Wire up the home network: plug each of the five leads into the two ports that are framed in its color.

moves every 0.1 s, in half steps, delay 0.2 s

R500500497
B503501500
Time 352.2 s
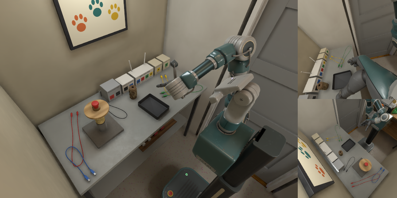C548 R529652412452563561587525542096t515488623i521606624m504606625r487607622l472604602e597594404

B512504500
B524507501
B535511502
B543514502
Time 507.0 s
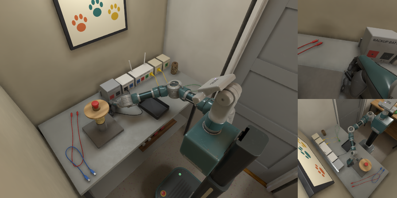C548 R434749442460588475446499584014t517526606i517567608m506544574r490540567l478540559e548690443

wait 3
R501498501
R503498506500502500500
R508498510500512500500
R513498512500522500500
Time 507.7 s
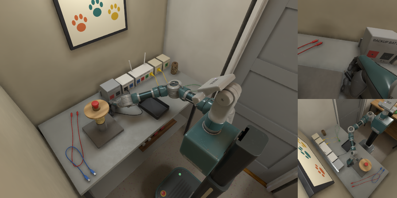C548 R434749442460588475446499584014t517526606i517567608m506544574r490540567l478540559e548690443

R515500513500530500500
R516500515500536500500
R515500513500538500500
R516498515501538499500
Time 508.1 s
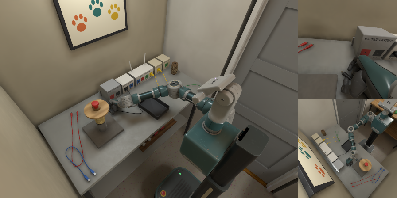C548 R437749446456588482462500593014t517526606i517567608m506544574r490540567l478540559e548690443

R516498515501538499500
R516498512500538500500
R515500508500538500500
R513500506499536499500
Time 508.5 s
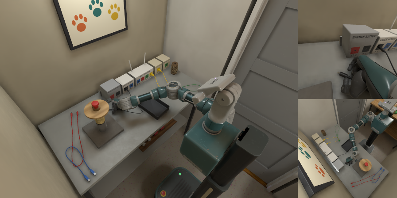C548 R439749449453588494486499599014t517526606i517567608m506544574r490540567l478540559e546691441

R509500502500530497500
R506500500501524499500
R503500497500514500500
R501500499500506500500
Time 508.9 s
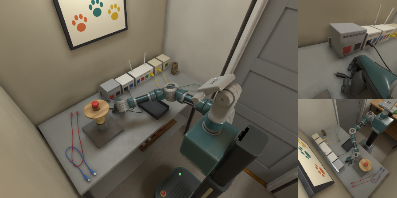C548 R442749452453588507514500599014t517526606i517567608m506544574r490540567l478540559e542692438

R501498499
hold
R501498499500498500500
R498496496500494500500
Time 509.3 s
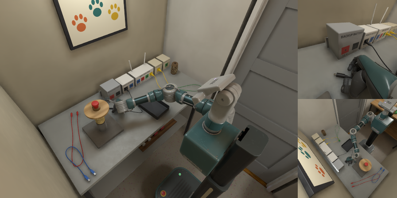C548 R442749452454588509518500598014t517526606i517567608m506544574r490540567l478540559e540692436

R494494495500488500500
R493492493500486500500
R494490495500486500500
R493490496500486500500
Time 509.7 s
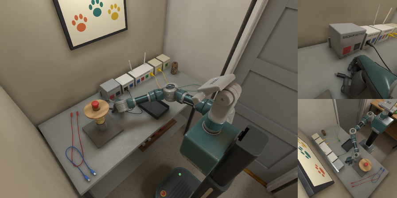C548 R442748451453588506513500599014t517526606i517567608m506544574r490540567l478540559e541691437

R493490496500484500500
R493492493500486500500
R494500495500492500500
R496506496
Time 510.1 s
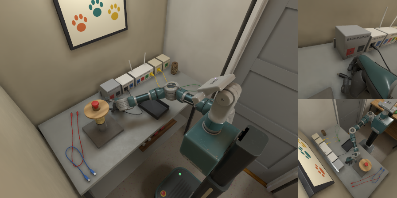C548 R440747451453588501503500600014t517526606i517567608m506544574r490540567l478540559e542690439

R497510497
R497510497
R497510497
R497508497
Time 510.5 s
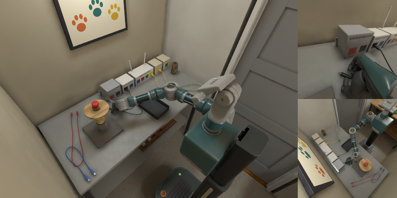C548 R439748450453588499500500600014t517526606i517567608m506544574r490540567l478540559e542690438

R500506497
R501506499
R501498499i500501500
hold
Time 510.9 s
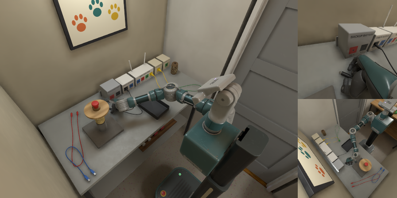C548 R438749450453588500500500600014t517526606i518567608m506544574r490540567l478540559e542691437

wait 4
R500500497
R500502497t500503500i500497500
Rt500505500i500495500
hold
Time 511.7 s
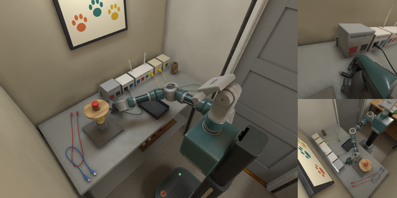C548 R438749450453588500500500600014t517526606i518567607m506544574r490540567l478540559e542691438

Ri500495500
Rt500502500i500496500
Ri500496500
Rt500502500i501496500
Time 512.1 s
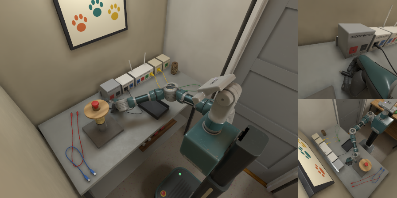C548 R438749450453588500500500600007t518531606i518562607m506544574r490540567l478540559e542691437

Rt500503500i501496500
Rt500504500i501496500
Rt500500499i500499500
Rt500505497i500496497m500500498r500500498l501500499
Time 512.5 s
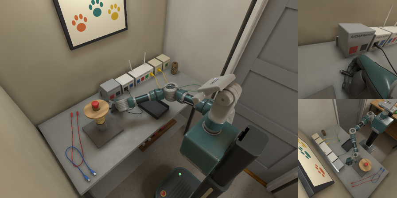C548 R438749450453588500500500600003t518533606i519558608m506544574r490540567l478540559e542691437

Rt501509495i501492495m500500497r500500497l501500497
Rt501511495i502491495m500500497r500500497
Rt501507497i501493497m500500497r500500497
Rt500503499i500496499m500500497r500500497l500500498
